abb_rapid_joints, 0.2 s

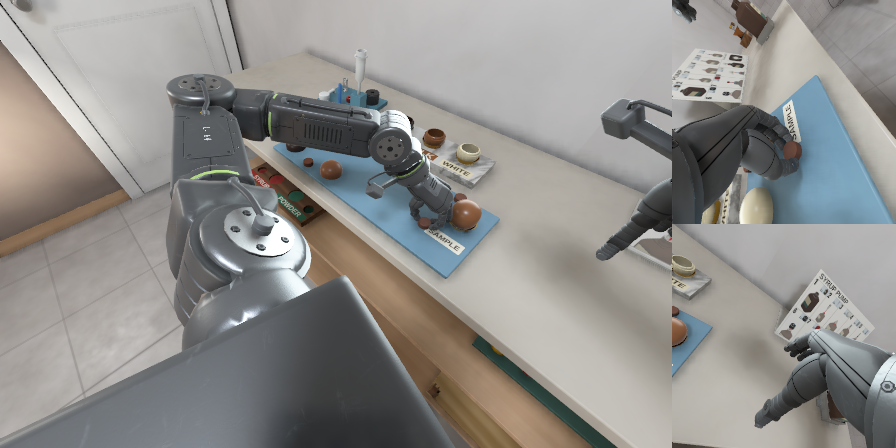R joints 138 5 -112 100 -83 67 -88, 468 74 206, 0 0 -100, 100 0 0, 81, tips 13 -10 103, 18 89 104, 3 90 105, -11 90 102, -24 88 86. L joints 60 90 -67 127 90 -45 -26, 420 299 26, 17 11 -98, -54 84 0, 19, tips 12 -23 104, 20 -55 105, 5 -54 104, -8 -34 54, -18 -33 49. Torso joints 579. Base. Camera 89 70 444, 30 56 -77, 88 -47 0
T_ROB_R: MoveAbsJ [137.6,5.1,-112.5,100.3,-82.7,67.2,-88.5], vmax, fine, tool0;
T_ROB_R: g_MoveTo 80.6;
T_ROB_R: Set_thumb [12.5,-10.4,103.3];
T_ROB_R: Set_index [17.8,89.0,104.3];
T_ROB_R: Set_middle [3.3,89.6,105.3];
T_ROB_R: Set_ring [-10.5,89.9,102.2];
T_ROB_R: Set_little [-23.7,87.8,85.8];
T_ROB_L: MoveAbsJ [59.6,90.4,-67.2,127.1,89.9,-45.2,-26.0], vmax, fine, tool0;
T_ROB_L: g_MoveTo 18.9;
T_ROB_L: Set_thumb [12.5,-23.1,103.9];
T_ROB_L: Set_index [20.3,-55.4,105.3];
T_ROB_L: Set_middle [4.9,-53.9,104.5];
T_ROB_L: Set_ring [-8.1,-33.5,53.9];
T_ROB_L: Set_little [-18.2,-32.9,48.7];
Set_torso [578.6];
Set_base [0.0,0.0,0.0];

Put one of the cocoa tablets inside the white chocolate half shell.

T_ROB_L: MoveAbsJ [60.6,90.8,-66.0,127.4,91.4,-46.8,-26.0], vmax, fine, tool0;
T_ROB_L: g_MoveTo 3.6;
T_ROB_L: Set_thumb [13.5,-27.1,103.9];
T_ROB_L: Set_index [20.0,-51.4,104.6];
T_ROB_L: Set_middle [4.9,-51.8,104.1];
T_ROB_L: Set_ring [-8.1,-33.5,52.0];
T_ROB_L: Set_little [-17.2,-33.9,46.7];
Set_base [-0.1,0.0,0.0];
